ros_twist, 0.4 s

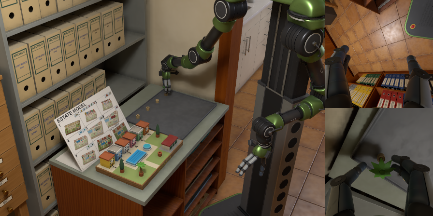R 91 -799 834, 0 0 -100, 29 96 0, 56, tips 0 -37 146, 12 36 147, -12 36 146. L 235 215 923, 43 0 -90, -90 1 -43, 126, tips 0 75 145, 12 -74 147, -12 -74 147. Base. Camera 1261 1211 2095, -42 -74 -52, -87 49 0

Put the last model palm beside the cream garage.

right_twist: {linear: {x: -0.001, y: 0.001, z: -0.014}, angular: {x: 0.00, y: 0.00, z: 0.00}}
right_gripper: {position: 0.042}
right_thumb: {thumb_x: 0.000, thumb_y: 0.006, thumb_z: 0.000}
right_index: {index_x: 0.000, index_y: -0.006, index_z: 0.000}
right_middle: {middle_x: 0.000, middle_y: -0.006, middle_z: 0.000}
left_twist: {linear: {x: 0.000, y: -0.001, z: 0.000}, angular: {x: 0.00, y: 0.00, z: 0.00}}
left_gripper: {position: 0.126}
left_thumb: {thumb_x: 0.000, thumb_y: 0.000, thumb_z: 0.000}
left_index: {index_x: 0.000, index_y: 0.000, index_z: 0.000}
left_middle: {middle_x: 0.000, middle_y: 0.000, middle_z: 0.000}
cmd_vel: {linear: {x: 0.000, y: 0.000}, angular: {z: 0.000}}
